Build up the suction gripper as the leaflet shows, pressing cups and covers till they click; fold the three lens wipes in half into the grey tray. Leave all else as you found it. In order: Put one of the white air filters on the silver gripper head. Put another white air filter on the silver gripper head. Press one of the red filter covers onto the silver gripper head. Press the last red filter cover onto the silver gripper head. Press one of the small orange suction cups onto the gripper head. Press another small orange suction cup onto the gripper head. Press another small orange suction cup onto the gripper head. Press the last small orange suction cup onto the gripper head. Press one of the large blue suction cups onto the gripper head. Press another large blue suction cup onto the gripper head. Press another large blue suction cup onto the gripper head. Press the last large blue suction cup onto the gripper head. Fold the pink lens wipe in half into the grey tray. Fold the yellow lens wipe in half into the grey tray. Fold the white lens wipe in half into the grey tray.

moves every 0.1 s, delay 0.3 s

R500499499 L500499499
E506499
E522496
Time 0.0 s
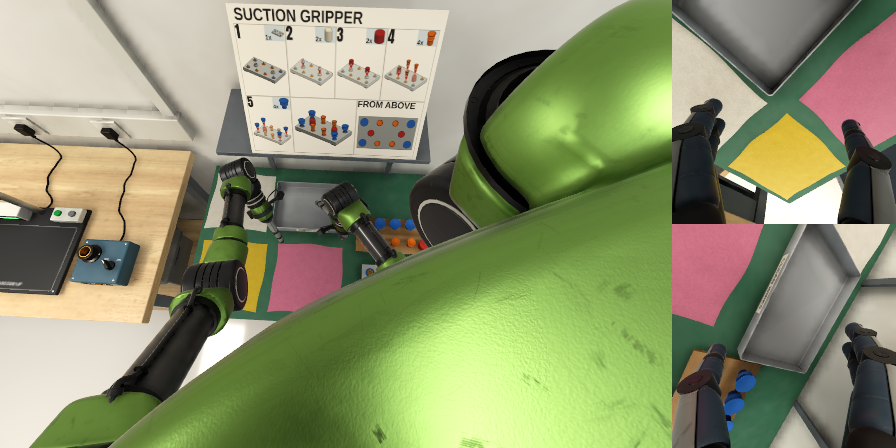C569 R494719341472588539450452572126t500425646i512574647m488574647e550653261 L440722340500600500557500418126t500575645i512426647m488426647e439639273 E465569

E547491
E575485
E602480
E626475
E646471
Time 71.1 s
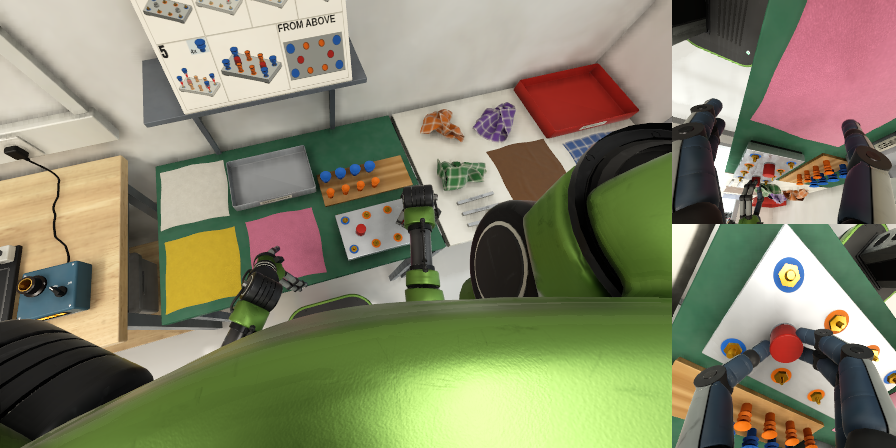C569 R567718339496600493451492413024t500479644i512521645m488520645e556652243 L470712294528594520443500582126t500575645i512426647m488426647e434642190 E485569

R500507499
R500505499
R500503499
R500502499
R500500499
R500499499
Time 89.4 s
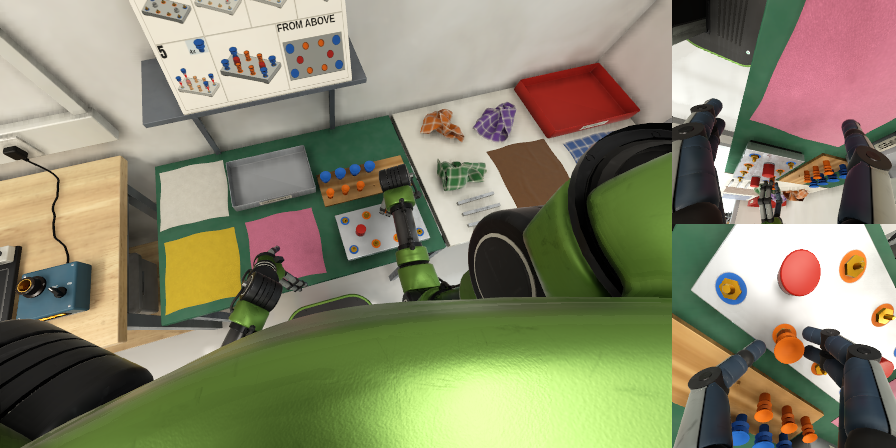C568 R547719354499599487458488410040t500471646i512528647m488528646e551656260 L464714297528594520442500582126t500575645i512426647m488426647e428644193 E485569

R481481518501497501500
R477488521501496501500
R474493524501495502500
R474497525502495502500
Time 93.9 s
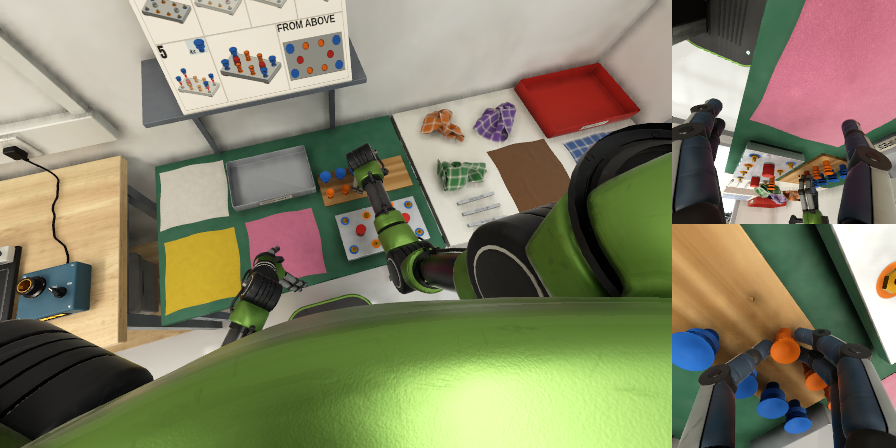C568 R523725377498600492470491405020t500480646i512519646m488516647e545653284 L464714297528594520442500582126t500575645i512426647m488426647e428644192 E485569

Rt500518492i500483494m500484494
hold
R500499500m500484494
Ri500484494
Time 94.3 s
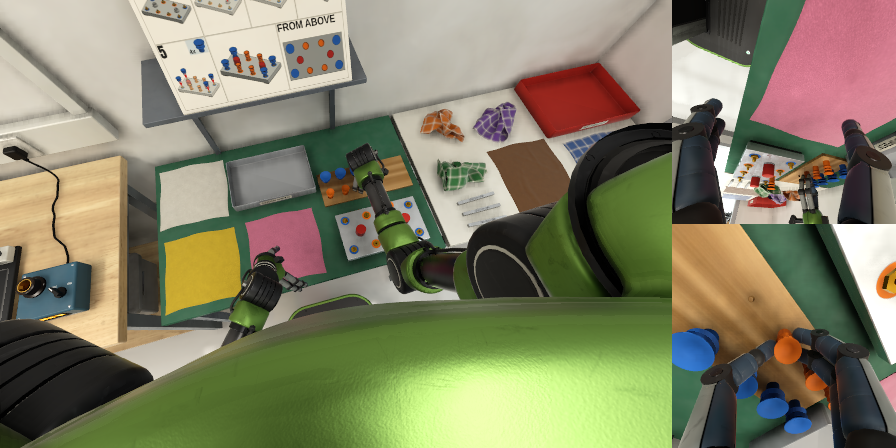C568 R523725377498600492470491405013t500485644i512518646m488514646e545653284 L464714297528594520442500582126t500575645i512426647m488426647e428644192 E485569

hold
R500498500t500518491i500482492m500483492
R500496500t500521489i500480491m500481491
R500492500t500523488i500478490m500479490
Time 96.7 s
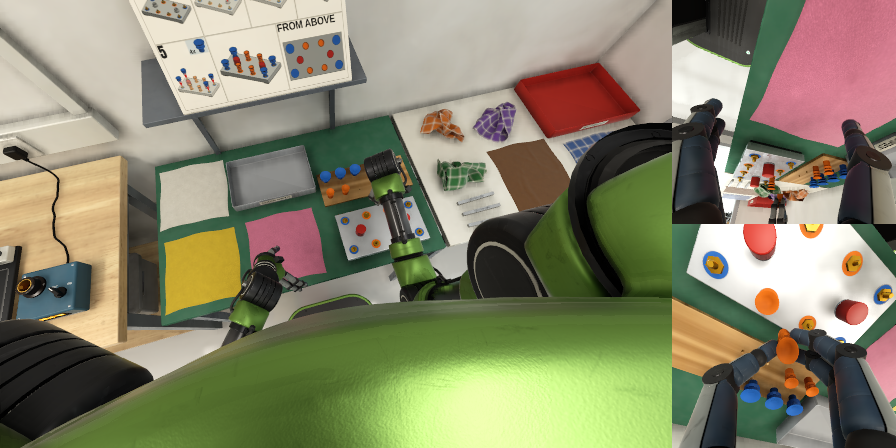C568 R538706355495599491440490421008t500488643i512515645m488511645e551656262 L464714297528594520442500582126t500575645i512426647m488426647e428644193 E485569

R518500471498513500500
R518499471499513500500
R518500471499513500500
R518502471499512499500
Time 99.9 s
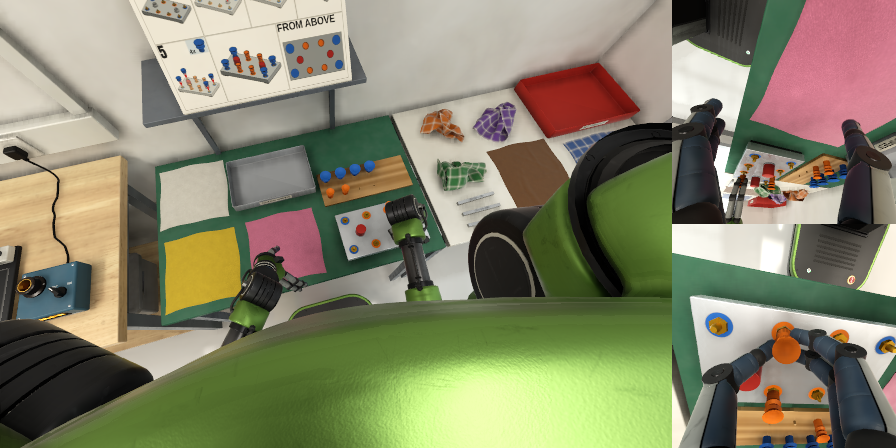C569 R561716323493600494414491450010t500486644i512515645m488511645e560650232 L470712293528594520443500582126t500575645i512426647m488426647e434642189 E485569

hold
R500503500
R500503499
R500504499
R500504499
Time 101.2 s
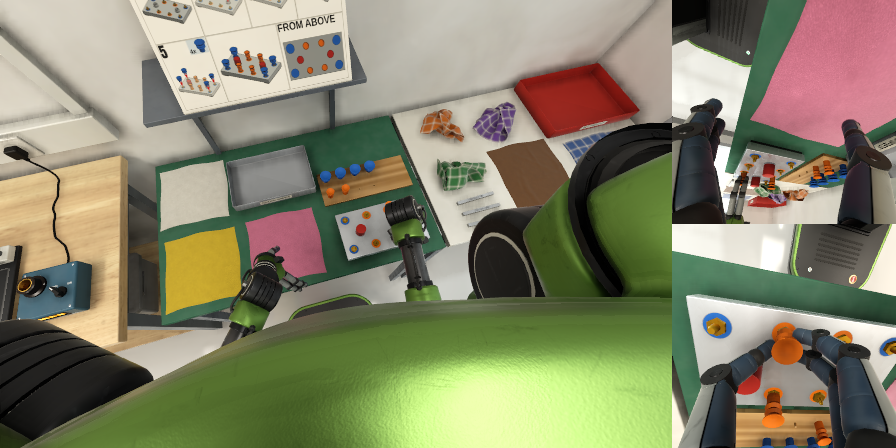C569 R561718324493600495414491450013t500485644i512518645m488512645e560650233 L470712294528594520443500582126t500575645i512426647m488426647e434642189 E485569

R500511498
hold
Rt500525487
hold
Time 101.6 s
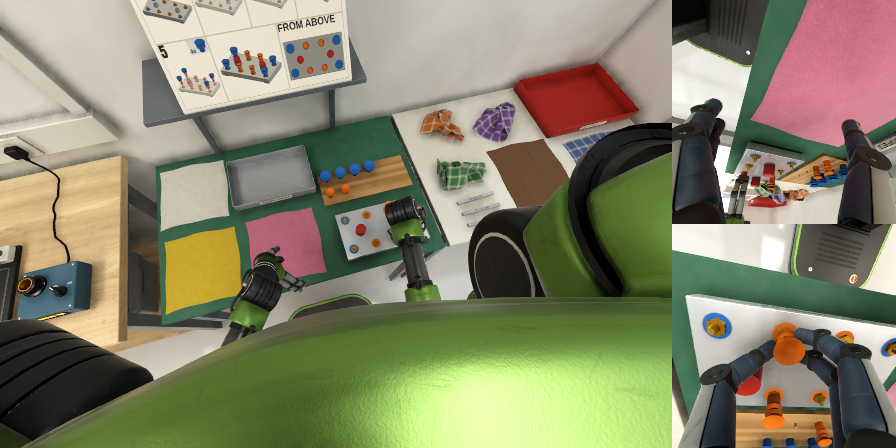C569 R561718324493600495414491450012t500486642i512519645m488513645e560650234 L470712294528594520443500582126t500575645i512426647m488426647e434642190 E485569

hold
R500509498
R500507498
R500506498
R499504498
R499502498
R500500498
R500499498
R500498498
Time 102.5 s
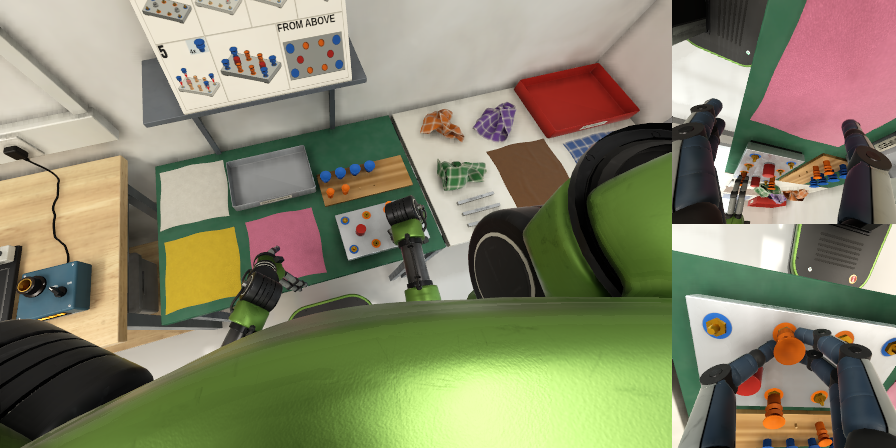C569 R561718324493600495414491450012t500486642i512519646m488512645e560650233 L470712294528594520443500582126t500575645i512426647m488426647e434642189 E485569

hold
R500498498
hold
hold
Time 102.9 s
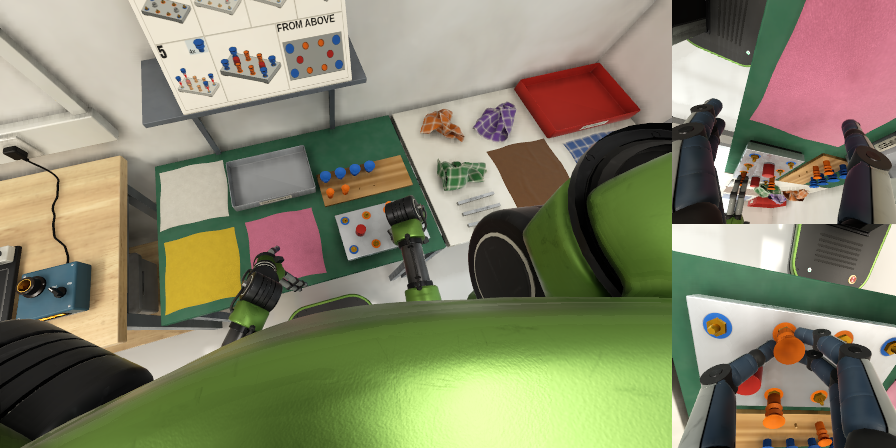C568 R555720327493600494414491450013t500486643i512519646m488513645e554652237 L463714297528594520442500582126t500575645i512426647m488426647e428644193 E485569

Rt500513494i500487496m500489496
Rt500501500i500499500m500499500
Rt500499500i500501500m500501500
Rt500498500i500503500m500503500
R500499498t500497500i500503500m500504500
Rt500491501i500508500m500512500
Rt500488501i500506500m500514500
Rt500491502i500503500m500511501
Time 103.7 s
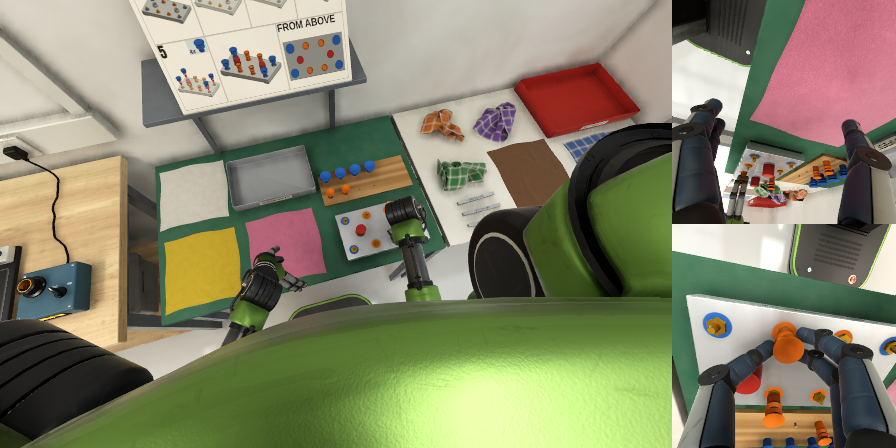C568 R555720327493600494414491450019t500483643i512522647m488515646e554652237 L464714297528594520442500582126t500575645i512426647m488426647e428644193 E485569

Rm500505500
hold
Rm500499500
hold
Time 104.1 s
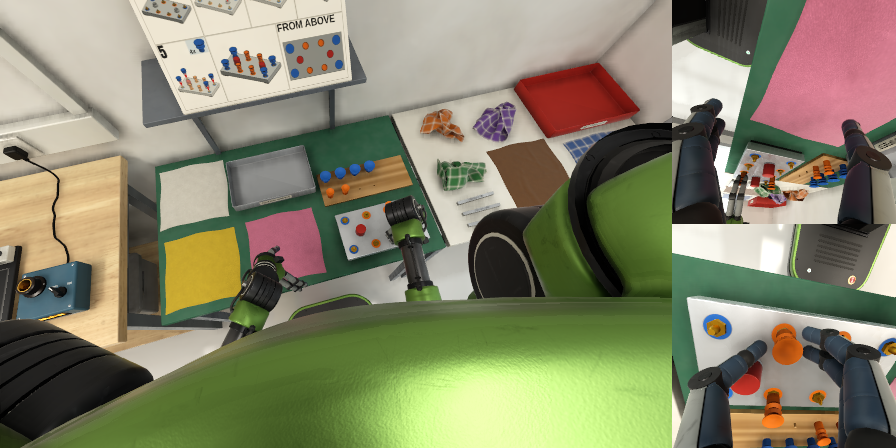C569 R561717323493600494414491450039t500472645i512528647m488528646e560650232 L470712293528594520443500582126t500575645i512426647m488426647e434642189 E485569

hold
R500497500
R500494500
R500488500
R499483500
R496479503500498500500
R491478508500496500500
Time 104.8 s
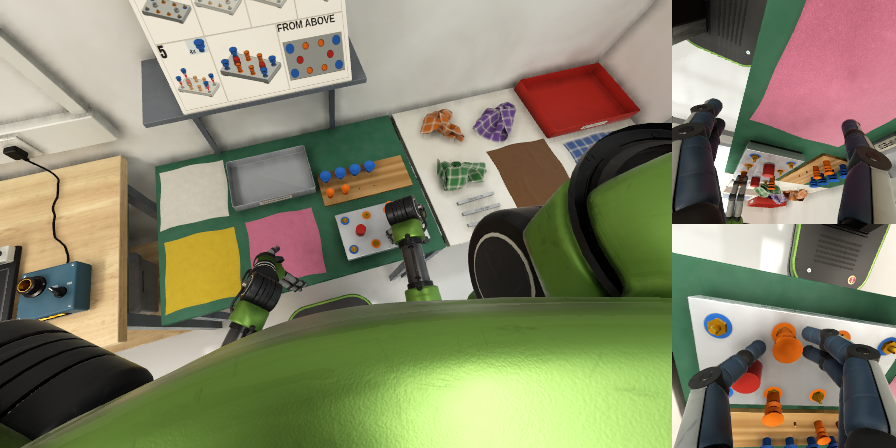C569 R561717323493600494414491450039t500471646i512528647m488528646e560650232 L470712293528594520443500582126t500575645i512426647m488426647e434642189 E485569

R486479515500493500500
R481483519500492500500
R478489522500490500500
R476494524500489501500
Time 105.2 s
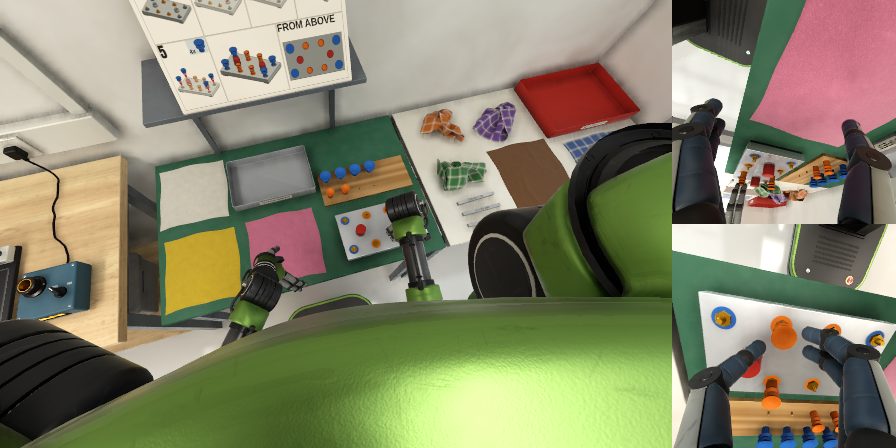C569 R560710324493600494415491448039t500471646i512528647m488528646e560650233 L470712293528594520443500582126t500575645i512426647m488426647e434642189 E485569

R475497525500488501500
R475499525500488501500
R474499526501488500500
R474500525501488500500
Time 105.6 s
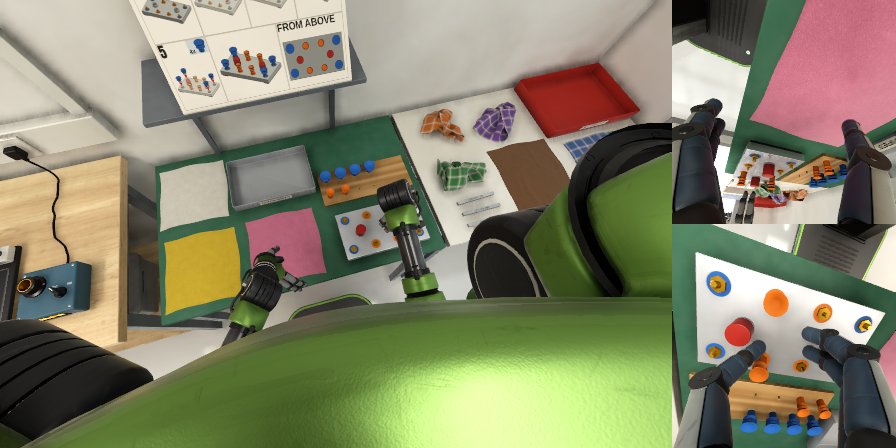C569 R553706331494600493421491440039t500471646i512528647m488528646e561651240 L470712293528594520443500582126t500575645i512426647m488426647e434642189 E485569

R475500525501487500500
R475500525500487501500
R475499525500488501500
R475499525500488501500
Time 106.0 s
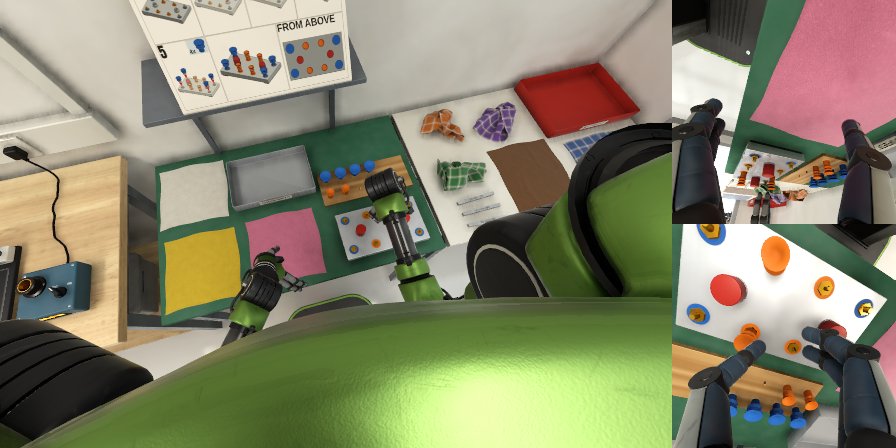C568 R540708343494600493429491430039t500471646i512528647m488528646e554655253 L464714297528594520442500582126t500575645i512426647m488426647e428644193 E485569

R475499525501488500500
R475500524501488500500
R474499525501488501500
R475499525500488501500
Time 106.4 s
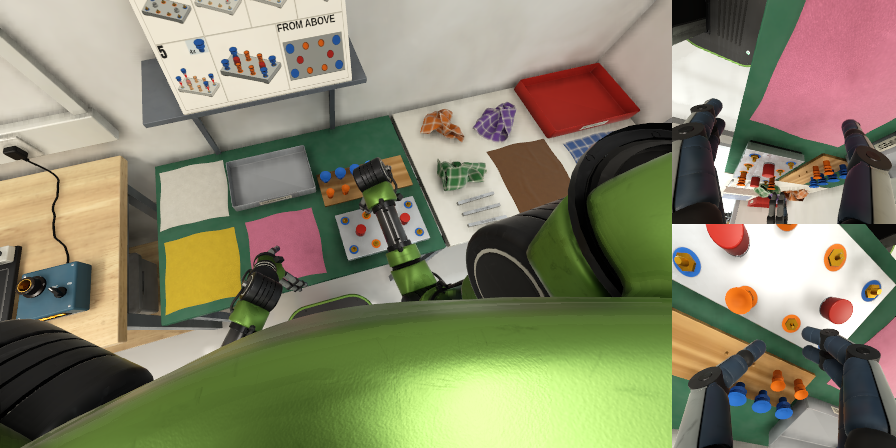C568 R530708352495600492441491420039t500471646i512528647m488528646e552656262 L464714297528594520442500582126t500575645i512426647m488426647e428644193 E485569

R475500525500488501500
R475502524500488500500
R476506523501490500500
R478510521501492500500
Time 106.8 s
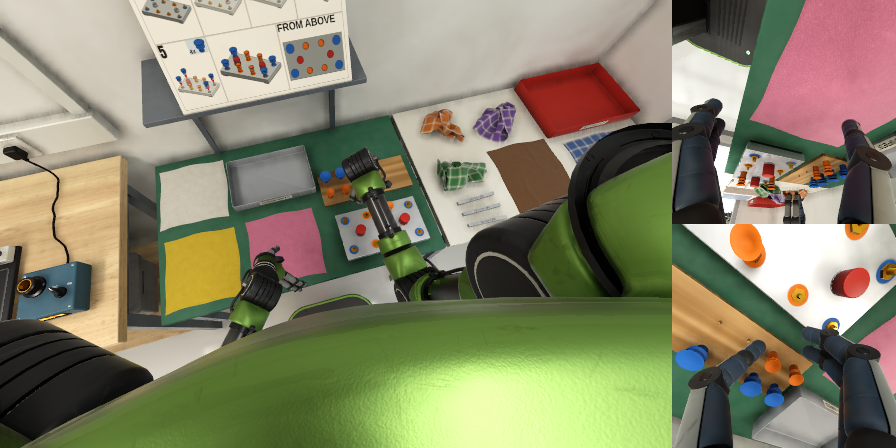C568 R522708361496600492453491412039t500471646i512528647m488528646e548656270 L464714297528594520442500582126t500575645i512426647m488426647e428644193 E485569

R483514517
R488515512
R493513507501499501500
R496509504
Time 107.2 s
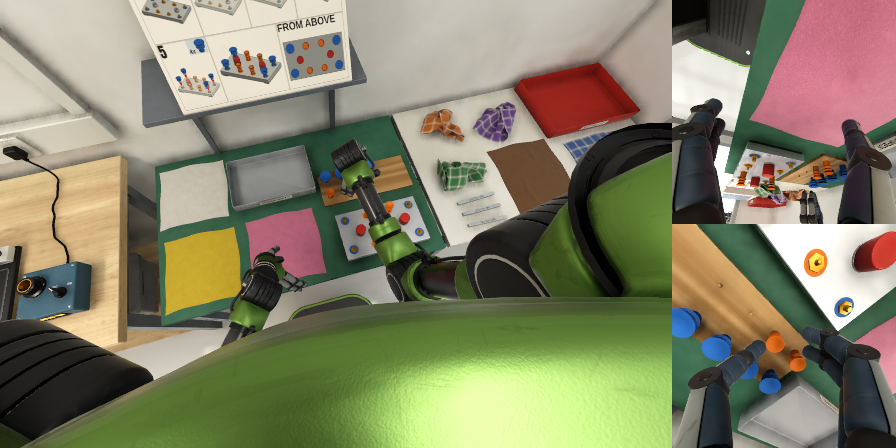C568 R513710369498600491464491407039t500471646i512528647m488528646e544654279 L464714297528594520442500582126t500575645i512426647m488426647e428644192 E485569

R498506501
R499502500500500500500
hold
hold
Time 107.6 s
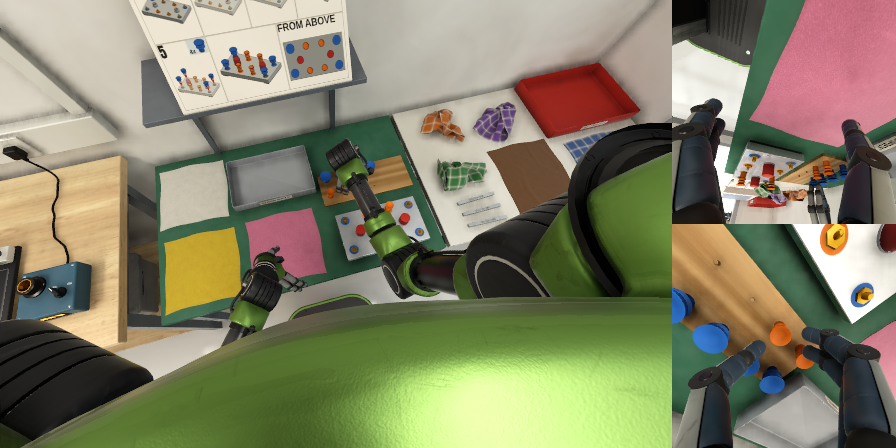C568 R510714372497600492466491406039t500471646i512528647m488528646e542654282 L464714297528594520442500582126t500575645i512426647m488426647e428644192 E485569

hold
R501502500
R501505501
R501509502
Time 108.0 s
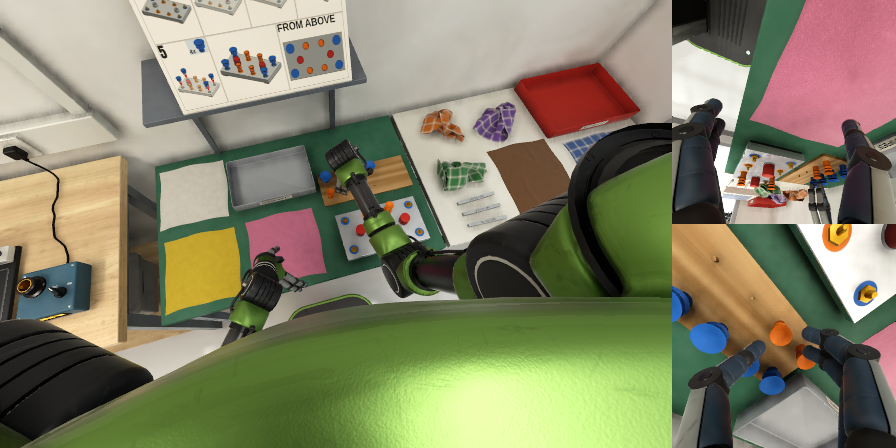C568 R510715373497600492467491406039t500471646i512528647m488528646e542653283 L464714297528594520442500582126t500575645i512426647m488426647e428644192 E485569

R500511502
R500512501
R501513500
R501513500
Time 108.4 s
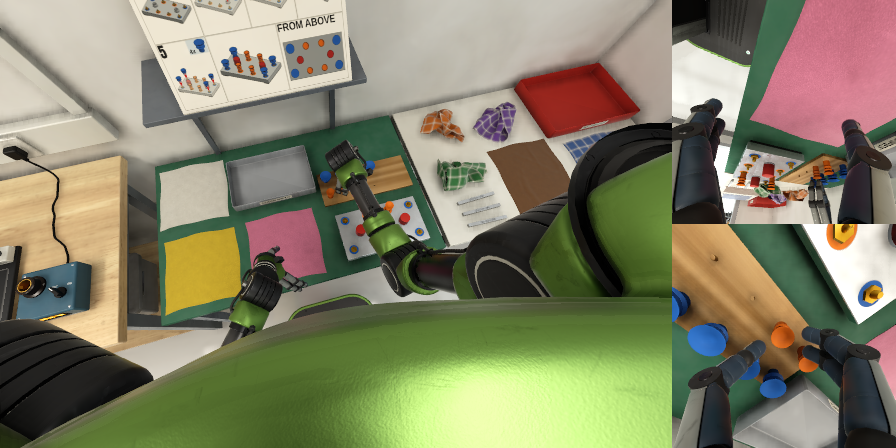C568 R510717373497600492467491406039t500471646i512528647m488528646e542653283 L464714297528594520442500582126t500575645i512426647m488426647e428644192 E485569

R501513499
R500511499
R500509499
R500506499
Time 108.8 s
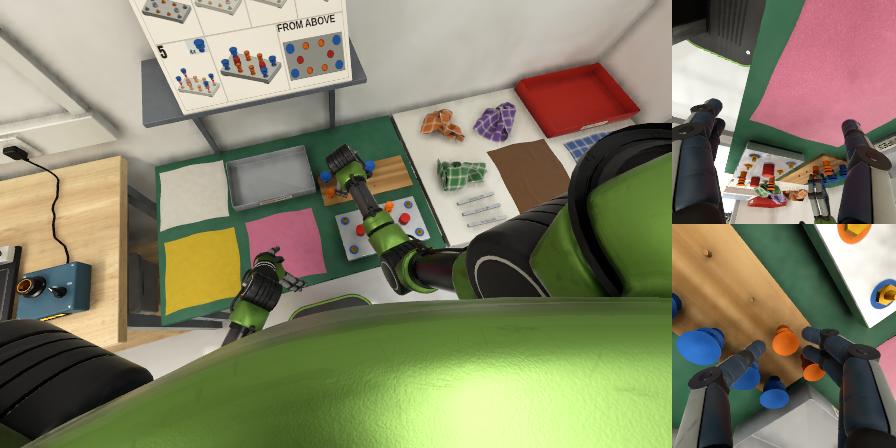C568 R510722373497600491466491406039t500471646i512528647m488528646e541653284 L464714297528594520442500582126t500575645i512426647m488426647e428644192 E485569

hold
hold
hold
hold
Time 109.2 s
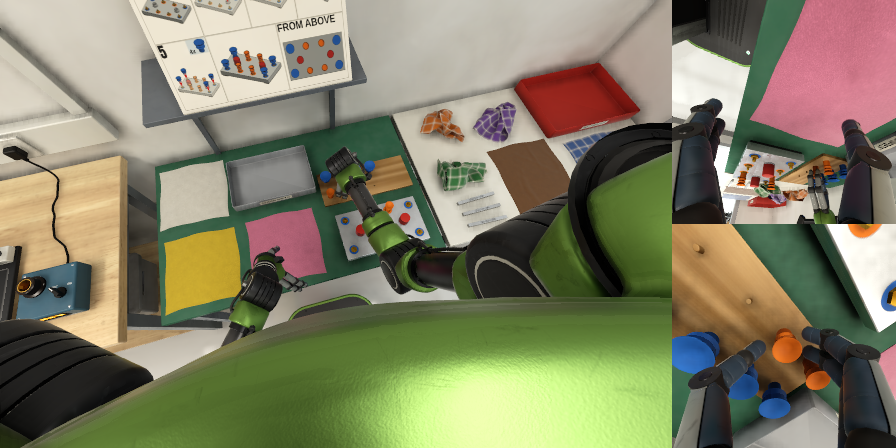C568 R510725373497600492467491406039t500471646i512528647m488528646e541653285 L464714297528594520442500582126t500575645i512426647m488426647e428644192 E485569

hold
Rt500505500i500495500m500495500
hold
Rt500505500i500495500
Rt500505500i500495500m500495500
Rt500505500i500495500
Rt500505500i500495500m500496500
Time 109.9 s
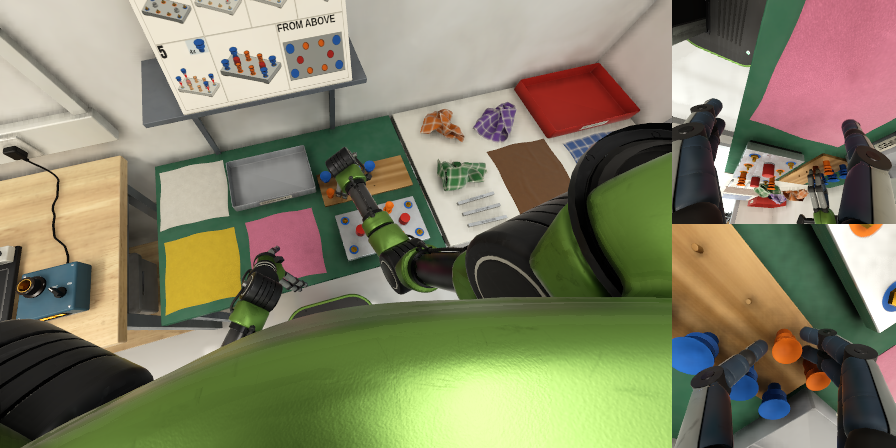C568 R510725373497600492467491406033t500474646i512524647m488525646e541653284 L464714297528594520442500582126t500575645i512426647m488426647e428644192 E485569

Rt500505500i500495500m500495500
Rt500505500i500495500
Rt500500499i500500499m500495500
Rt500506498i500495498m500496499
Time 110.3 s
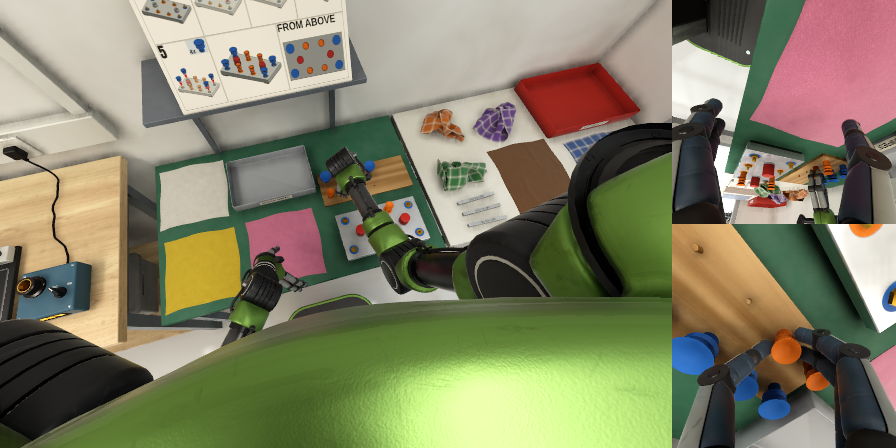C568 R510725373497600492467491406022t500480646i512519647m488520646e541653284 L464714297528594520442500582126t500575645i512426647m488426647e428644192 E485569

Rt500518492i500485494m500488495
Rt500528486i500478491m500481491
Rt500530484i500475489m500478490
Rt500527485i500475489
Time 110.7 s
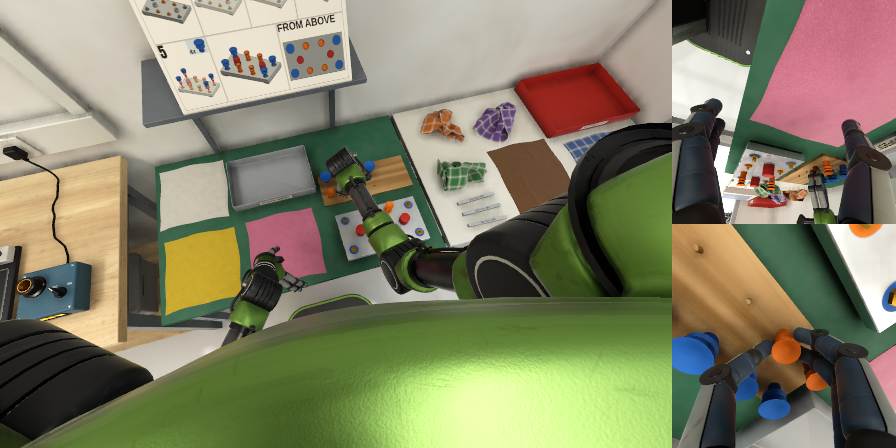C568 R510725373497600492467491406019t500481645i512518647m488517647e541653284 L464714297528594520442500582126t500575645i512426647m488426647e428644192 E485569

Rt500525486
Rt500524487m500479490
hold
hold
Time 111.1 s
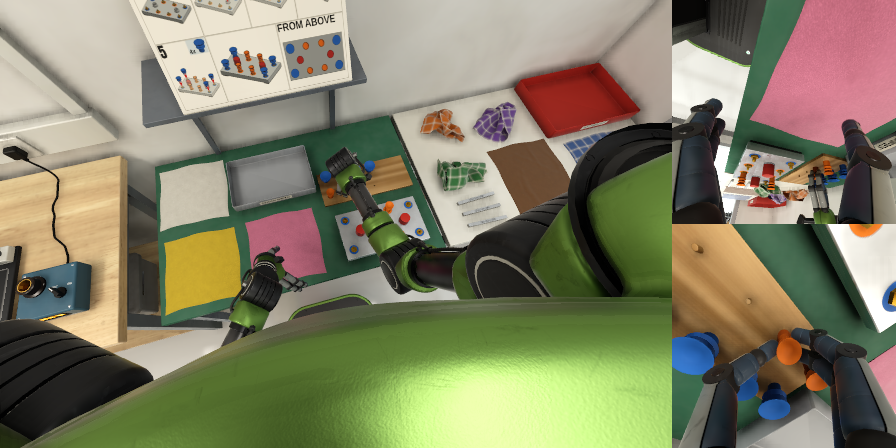C568 R510725373497600492467491406011t500487643i512516646m488515646e541653284 L464714297528594520442500582126t500575645i512426647m488426647e428644192 E485569

R501497500
R501494500
R501488499
R500482499
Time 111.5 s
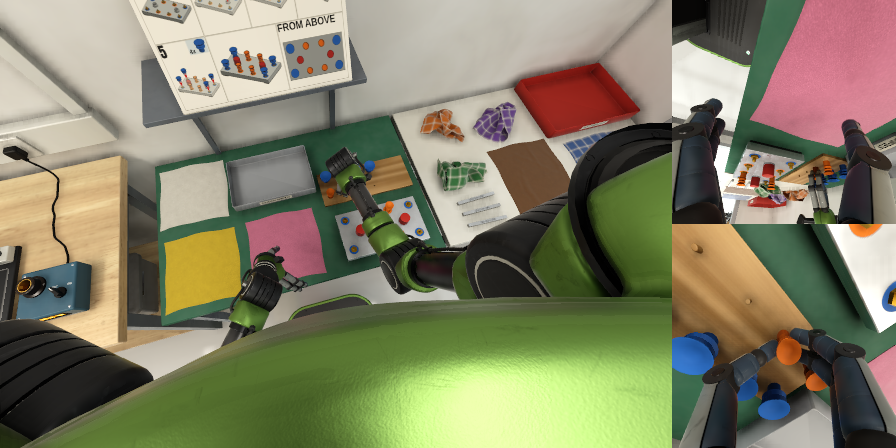C568 R510725373497600492467491406009t500488643i512515646m488514645e541653285 L464714297528594520442500582126t500575645i512426647m488426647e428644193 E485569

R501476498
R502472497
R504470494500501500500
R507471490500503500500i500474488
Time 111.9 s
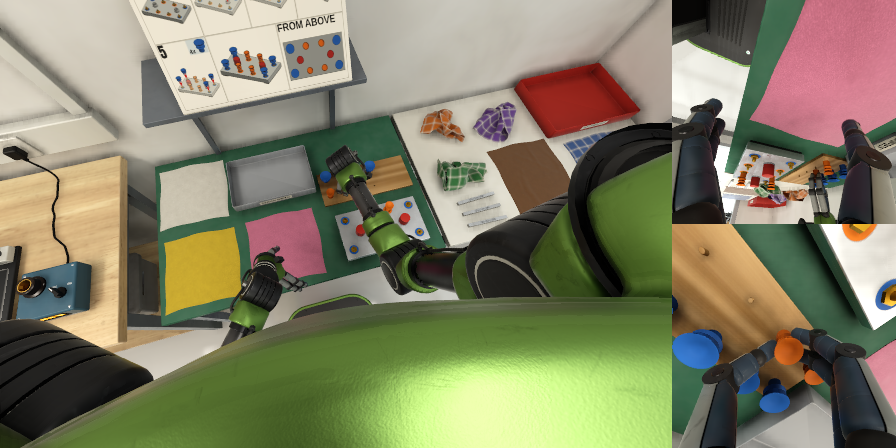C568 R510722373497600492466491406011t500487643i512516646m488515645e542653284 L464714297528594520442500582126t500575645i512426647m488426647e428644192 E485569

R511476485499506500500
R514482481499509500500
R514489482499512500500
R513495484499515500500
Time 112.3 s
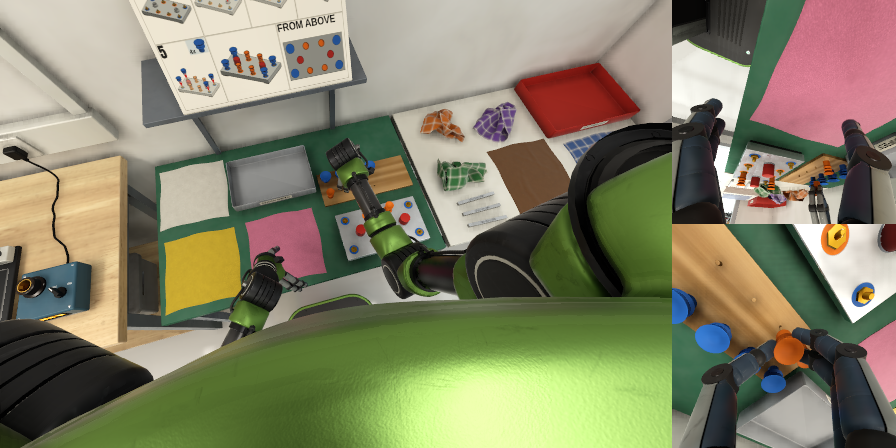C568 R511713372497600492465491407013t500486643i512517647m488515646e543654282 L464714297528594520442500582126t500575645i512426647m488426647e428644192 E485569

R511498486499516500500
R510499487499517500500
R510499487499517499500
R509499487499517499500
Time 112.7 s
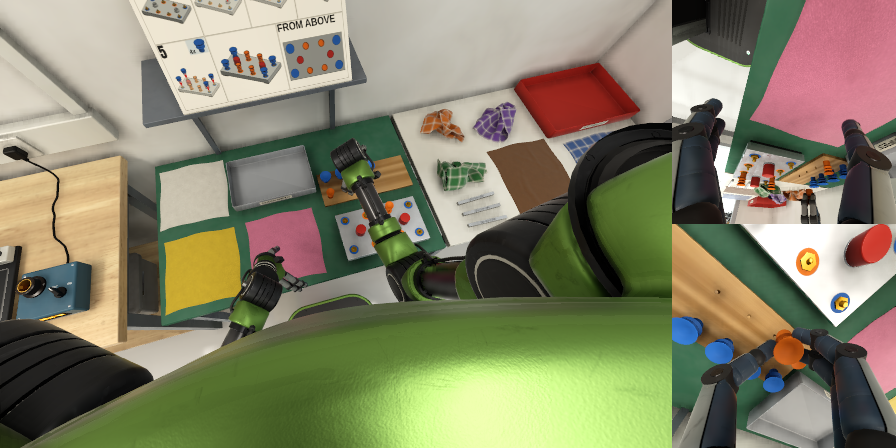C568 R515708367496600492454491412014t500485644i512518647m488515646e545655277 L464714297528594520442500582126t500575645i512426647m488426647e428644193 E485569

R509499487499517499500
R509499487499517500500
R510500487499517500500
R510500487499517500500
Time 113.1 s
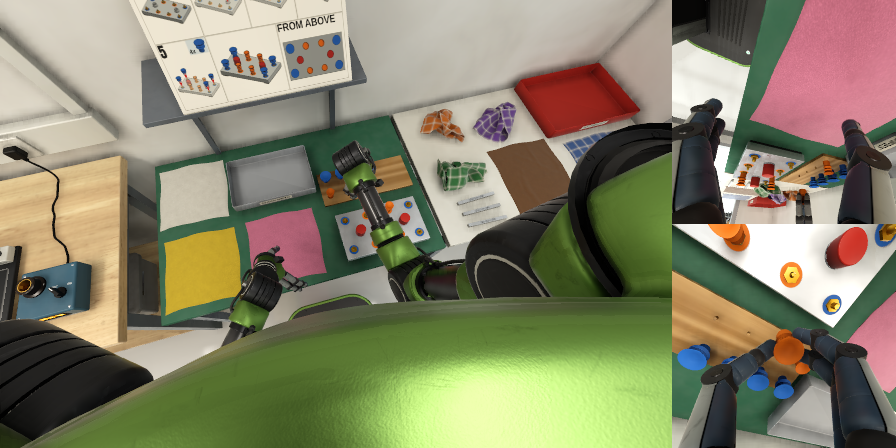C568 R518708362495599492438490423014t500485644i512518647m488515646e546655275 L464714297528594520442500582126t500575645i512426647m488426647e428644192 E485569

R510500487499517500500
R510499487499516500500
R511501485499515500500t500525488i500472487
R512503483500514499500
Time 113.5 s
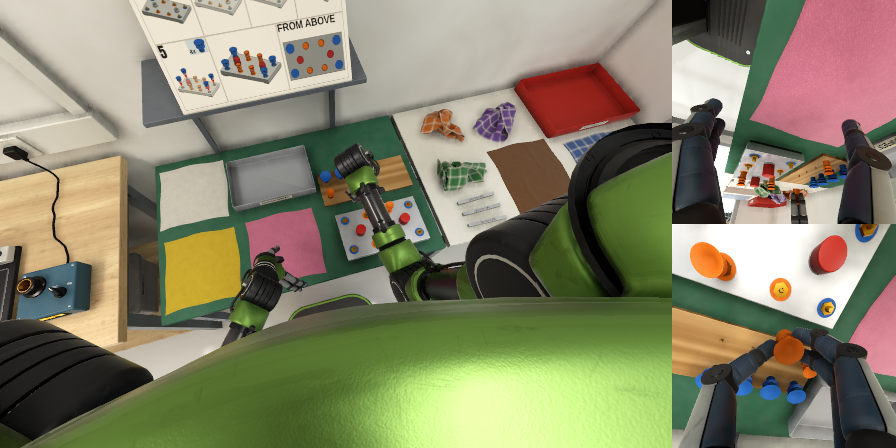C568 R521708358493599492423489437014t500485644i512518647m488515646e547655273 L464714297528594520442500582126t500575645i512426647m488426647e428644193 E485569

R514507481500511499500
R514510481500507500500
R512514484499504500500
R508516489
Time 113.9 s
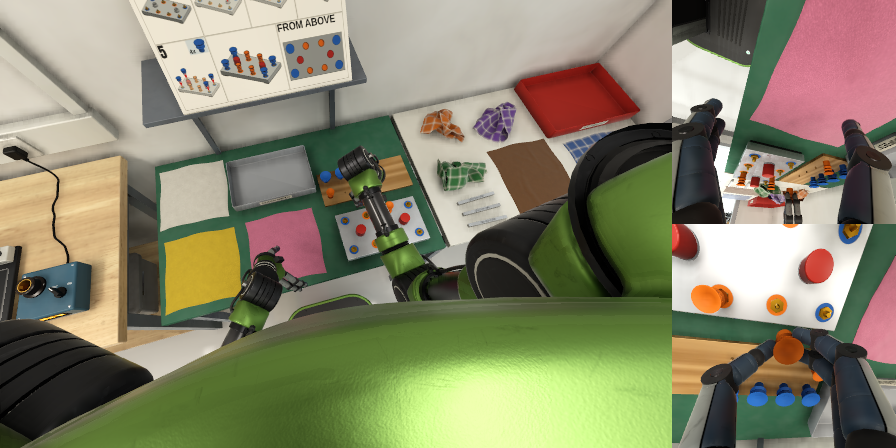C568 R525709354491599493413489451014t500485644i512518647m488515646e548656270 L464714297528594520442500582126t500575645i512426647m488426647e428644193 E485569

R504515494
R502511497
hold
hold
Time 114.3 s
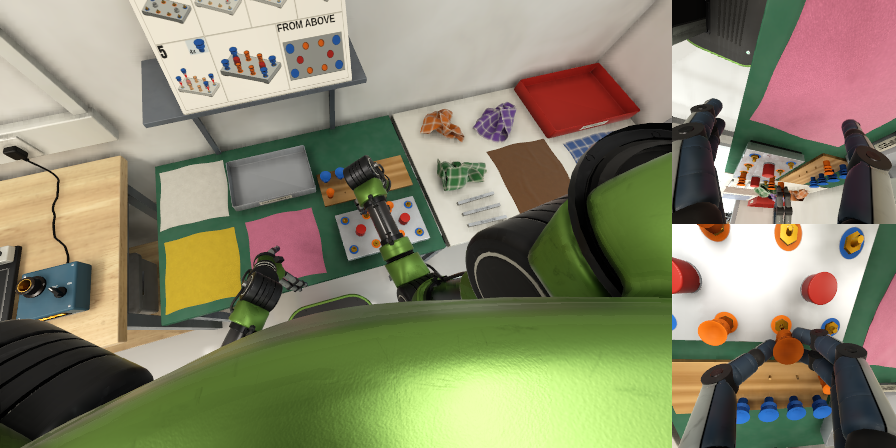C568 R529713349491599493410489457014t500485644i512518647m488515646e550656265 L464714297528594520442500582126t500575645i512426647m488426647e428644193 E485569

hold
R500500499
hold
hold
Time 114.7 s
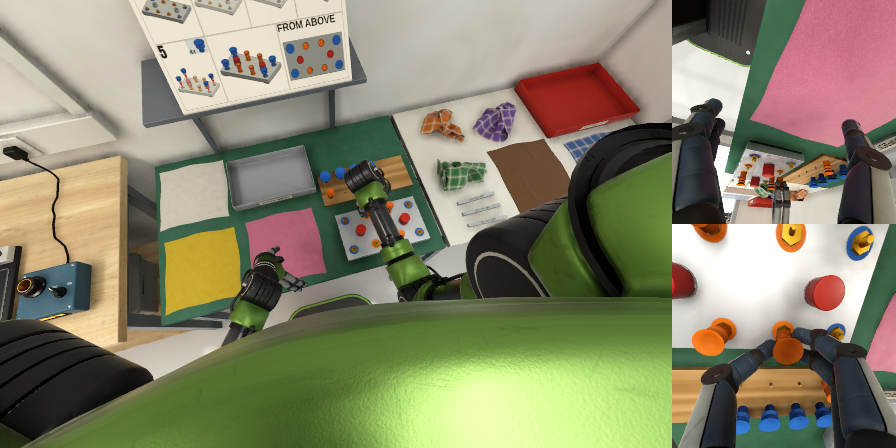C568 R529716348491599492410489458014t500485644i512518647m488515646e551656265 L464714297528594520442500582126t500575645i512426647m488426647e428644193 E485569

R500500500
R500501500
hold
R500501500
R500501500
R500502499
R500503499
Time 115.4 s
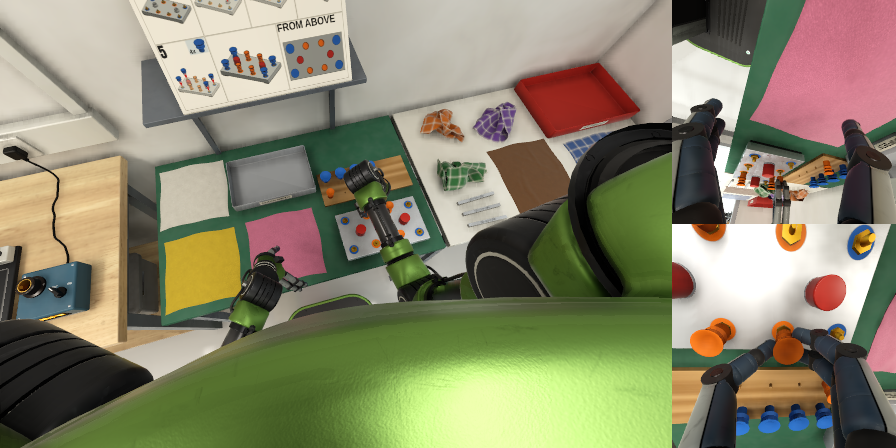C568 R529716348491599492410489457014t500485644i512518647m488515646e550656265 L464714297528594520442500582126t500575645i512426647m488426647e428644193 E485569

R500503499
R500504499
R500504499
R501504499
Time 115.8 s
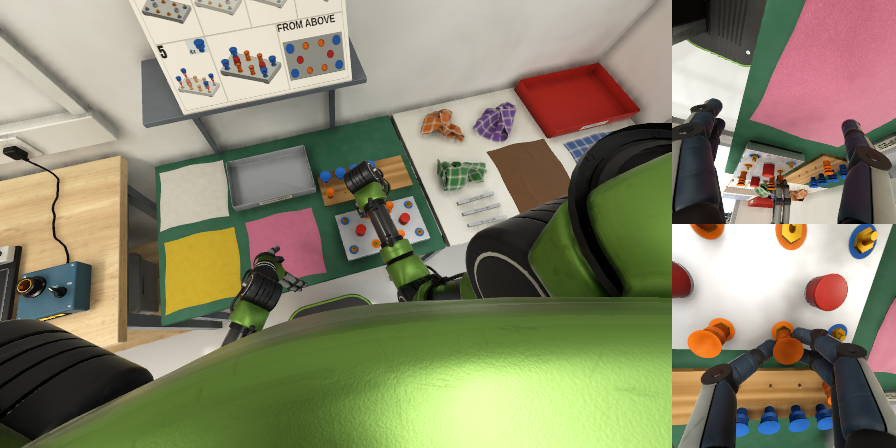C568 R529717348491599492410489457014t500485644i512518647m488515646e550656265 L464714297528594520442500582126t500575645i512426647m488426647e428644193 E485569

R501504500i500472486
R501504500
R500505500
R500505499
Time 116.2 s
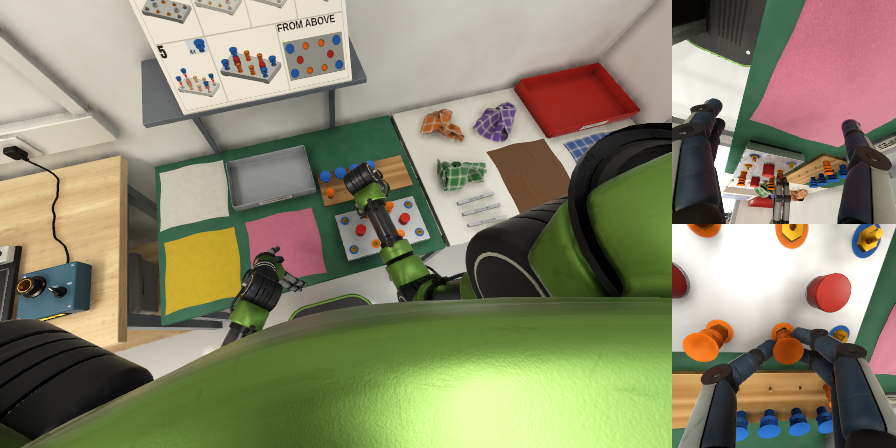C568 R529718348491599492410489458014t500485644i512518647m488515646e550656265 L464714297528594520442500582126t500575645i512426647m488426647e428644193 E485569

R500506499
R500507499
R500508499
R500509499
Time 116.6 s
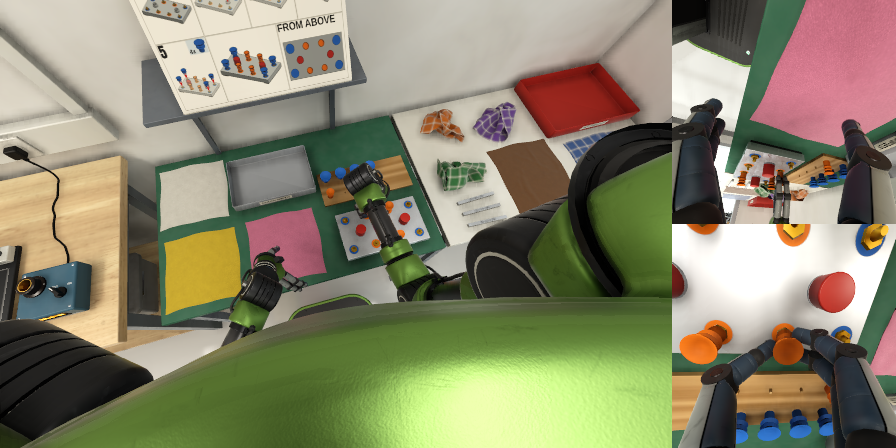C569 R535717344491599493410489458014t500485644i512517646m488515645e556653261 L470712293528594520443500582126t500575645i512426647m488426647e434642189 E485569

R500510499
R501510499t500528485i500475490m500479491
hold
R500510499
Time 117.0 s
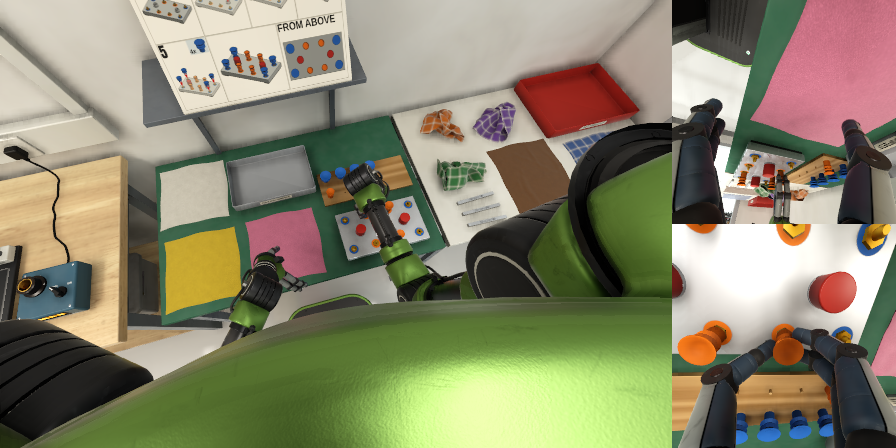C569 R535718345491599493410489458014t500485644i512517646m488515645e556654262 L470712294528594520443500582126t500575645i512426647m488426647e434642190 E485569

R500510499
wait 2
R500508499500500500500
R500507499
R500505499
R500503499
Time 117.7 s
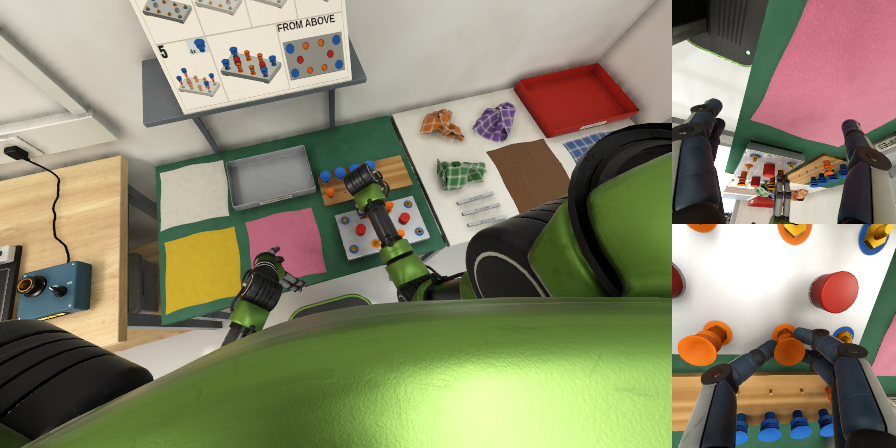C569 R535718345491599493410489458014t500486643i512518647m488515645e556654262 L470712294528594520443500582126t500575645i512426647m488426647e434642190 E485569

R500501499
R499500499
R499499499
R499498499
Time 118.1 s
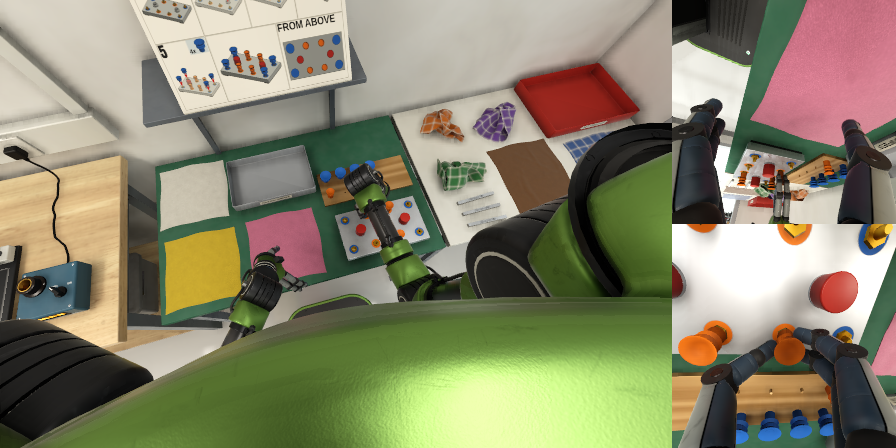C569 R535718345491599493410489458014t500486643i512518647m488516646e556654261 L470712294528594520443500582126t500575645i512426647m488426647e434642189 E485569

hold
R500498499
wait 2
Rt500514494i500486495m500489496
Rt500499500i500499500m500499500
Rt500499500i500501500m500501500
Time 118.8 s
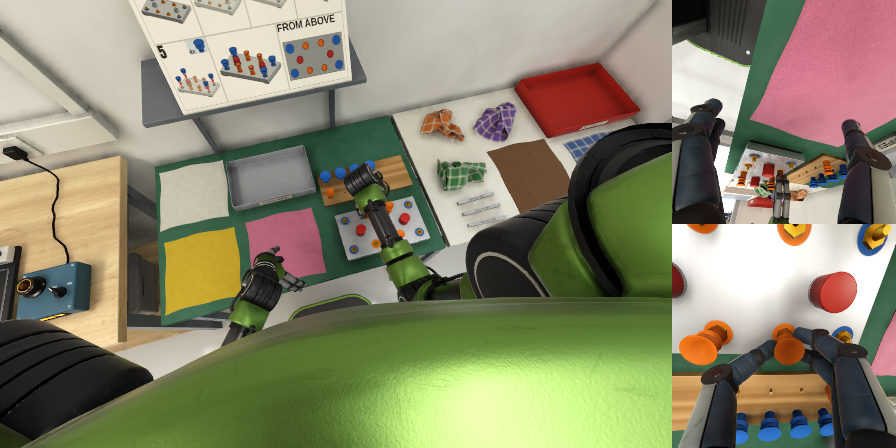C568 R529720348491599493410489457015t500485644i512519647m488516646e550656265 L463714297528594520442500582126t500575645i512426647m488426647e428644192 E485569

Rt500498500i500503500m500503500
R500499499t500498500i500503500m500504500
R500499499t500492500i500508499m500508500
Rt500488501m500509500
Rt500491501
Ri500502500
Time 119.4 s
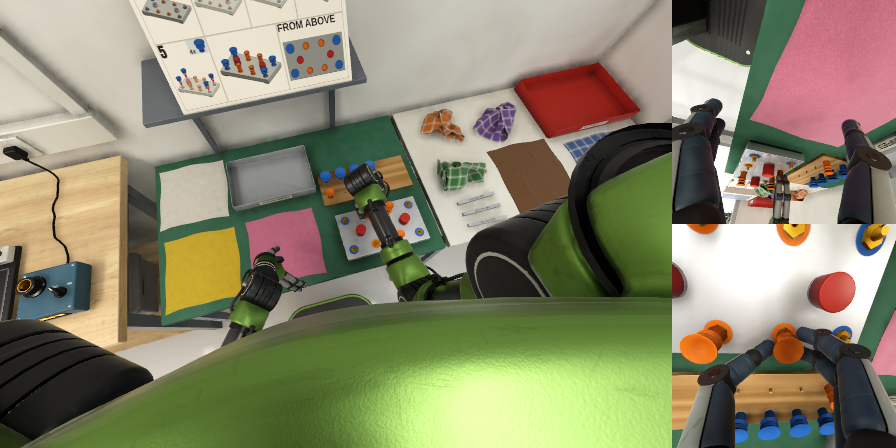C568 R529719348491599493410489457022t500481644i512522648m488520646e550656265 L464714297528594520442500582126t500575645i512426647m488426647e428644193 E485569

hold
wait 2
R500496499
R500492499
R500483499
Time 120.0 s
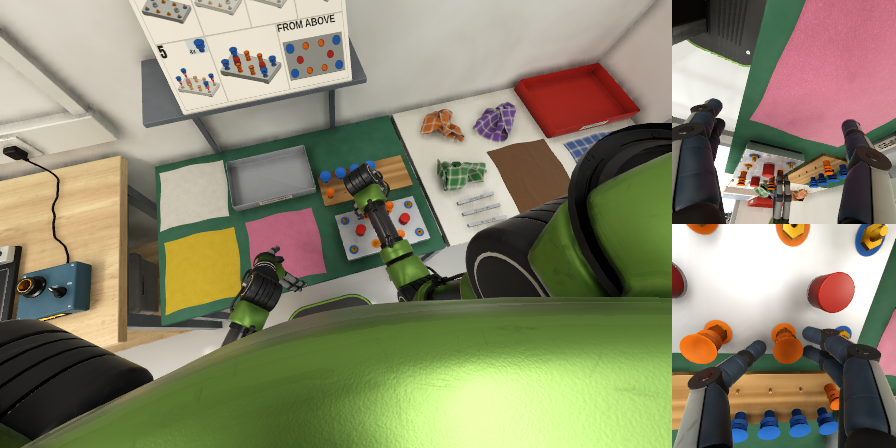C568 R529719348491599493410489457039t500472645i512528647m488528646e550656265 L464714297528594520442500582126t500575645i512426647m488426647e428644193 E485569

R499477500500499500500
R492478505500496500500
R483482511500492500500
R475488515501489500500
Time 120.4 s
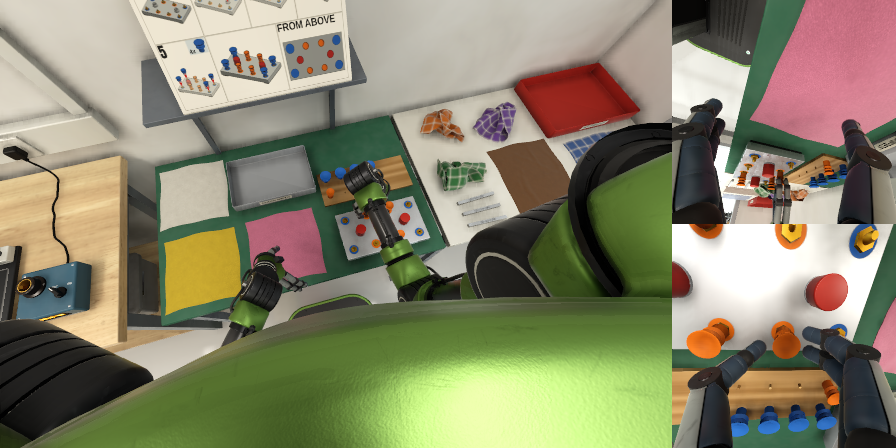C568 R529717348491599493410489457039t500472645i512528647m488528646e550656265 L464714297528594520442500582126t500575645i512426647m488426647e428644193 E485569

R472491517501487500500
R471495517501485500500
R471497517501484500500
R471498518501484501500
